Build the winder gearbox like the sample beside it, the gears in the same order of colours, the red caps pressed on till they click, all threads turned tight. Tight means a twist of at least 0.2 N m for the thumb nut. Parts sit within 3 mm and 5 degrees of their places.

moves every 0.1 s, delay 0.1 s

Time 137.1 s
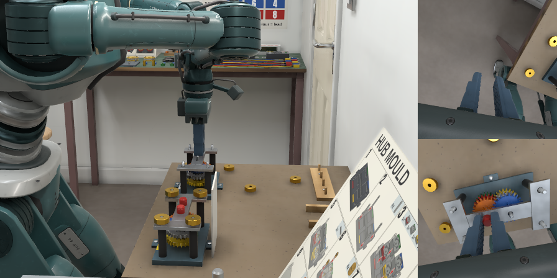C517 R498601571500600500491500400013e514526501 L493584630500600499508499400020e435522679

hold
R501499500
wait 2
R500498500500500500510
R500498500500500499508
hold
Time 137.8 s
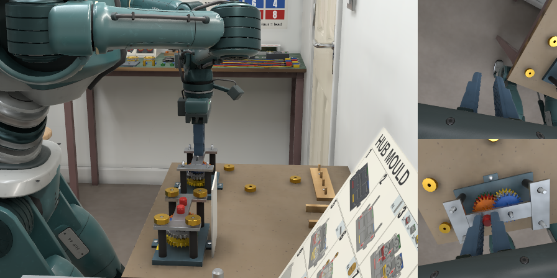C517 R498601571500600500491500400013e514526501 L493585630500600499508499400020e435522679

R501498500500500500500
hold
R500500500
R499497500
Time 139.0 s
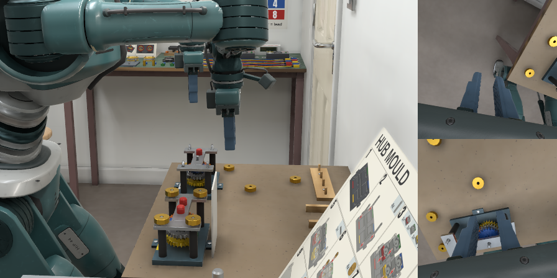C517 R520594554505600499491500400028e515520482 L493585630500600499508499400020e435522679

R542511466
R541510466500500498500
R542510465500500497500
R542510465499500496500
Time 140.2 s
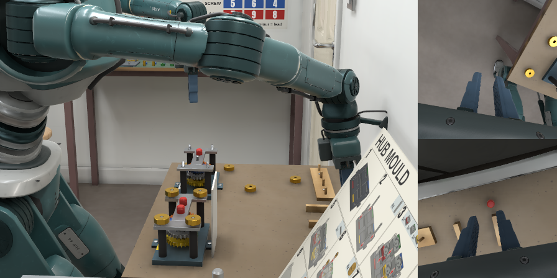C517 R570607513515599498491500400028e512528463 L493584630500600499508499400020e435522679

R505501497
hold
hold
hold
R500503500
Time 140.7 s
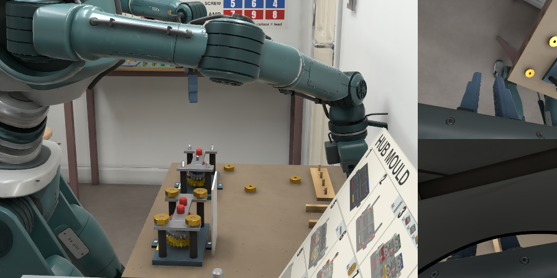C517 R572607511516599498491500400028e512529463 L493585630500600499508499400020e435522679

R500507500
R500512500
R500517500
R499519500
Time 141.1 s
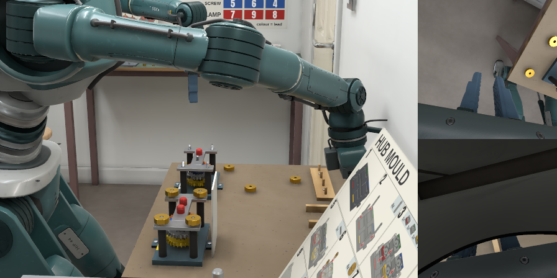C517 R572611511516599498491500400028e512530464 L493585630500600499508499400020e435522679

R500517500
R500512500
R500508500
hold
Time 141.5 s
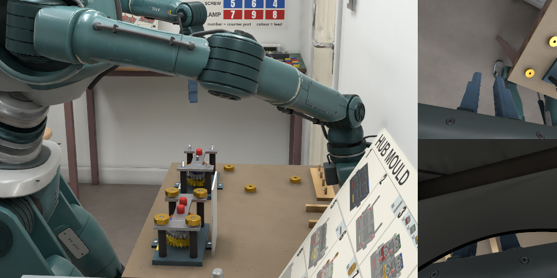C517 R572618511516599498491500400028e512534466 L493585630500600499508499400020e435522679

R500501500
R500500500500500500472
hold
hold
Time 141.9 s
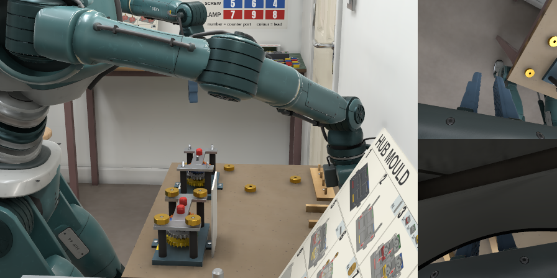C517 R572618511516599498491500400017e512535466 L493585630500600499508499400020e435522679

hold
hold
hold
R500492500
R499483501
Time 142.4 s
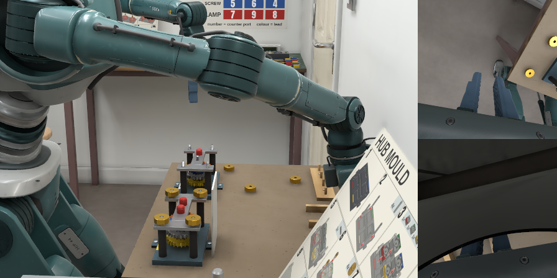C517 R572617511516599498491500400013e512534466 L493585630500600499508499400020e435522679

R493470505e500479492
R485463510
R472470519
R461482527
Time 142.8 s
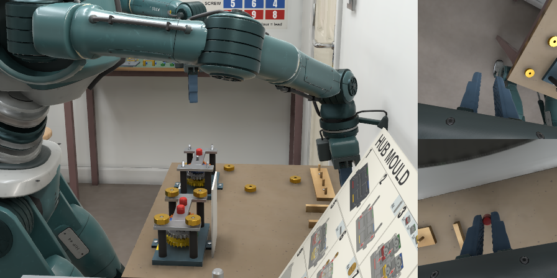C517 R567605514516599498491500400013e511527463 L493585630500600499508499400020e435522679

R456491530
R455494531
R455495532
R455495532
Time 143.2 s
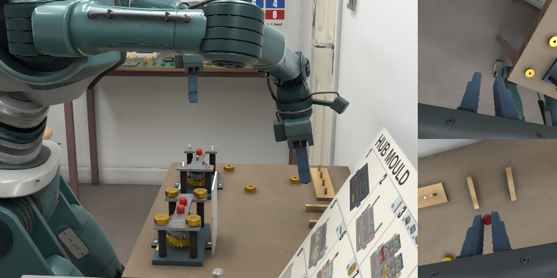C517 R547600528516599498491500400013e512522463 L493585630500600499508499400020e435522679

R455495532
R455495532
R455495531e505495525
R455495531 Le500500500
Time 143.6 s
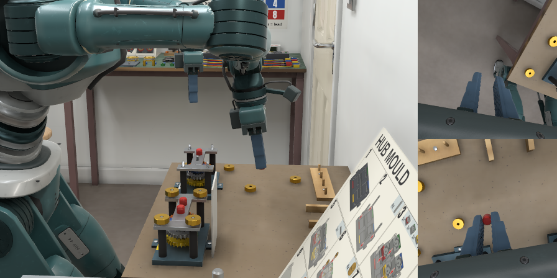C517 R525598544516599498491500400013e514520474 L493585630500600499508499400020e435523679

R455495531
R455495532
R456497530
R461496527
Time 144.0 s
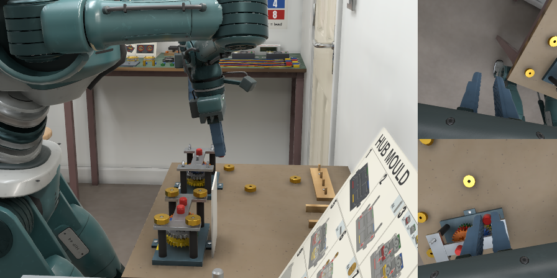C517 R507596556516599498491499400013e515519485 L493585630500600499508499400020e435522679

R474502518
R487509509
R496507503
hold
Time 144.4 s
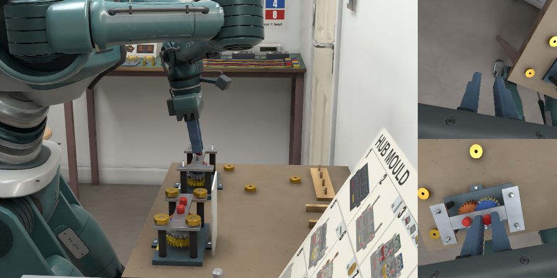C517 R498598563516599498491499400013e515521497 L493585630500600499508499400020e435522679

R500500500
hold
R500501500
R500502500
R500504500
R500505500
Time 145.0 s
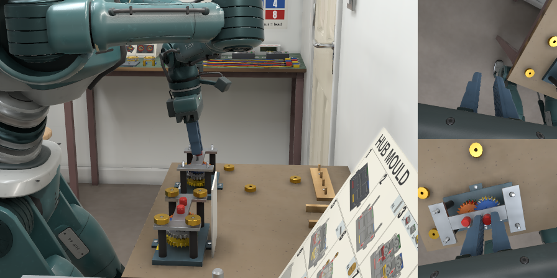C517 R497598563516599498491500400013e515522497 L493584630500600499508499400020e435522679

R500505500
R500505500
R500506500
R500506500
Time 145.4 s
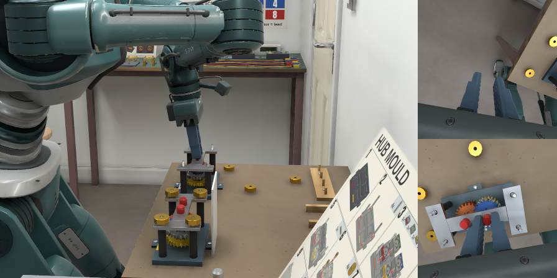C517 R498600563516599498491500400013e515523497 L493584630500600499508499400020e435522679

R500508500
R500509500
R500500500500500500500
hold
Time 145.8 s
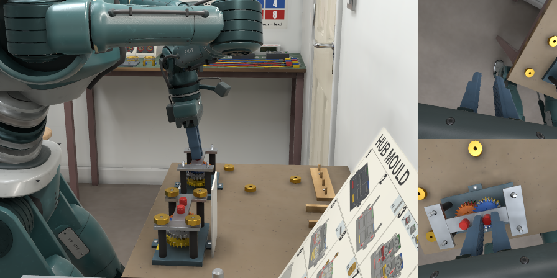C517 R497601563517599498491500400013e515523498 L493584630500600499508499400020e435522679

hold
hold
hold
hold
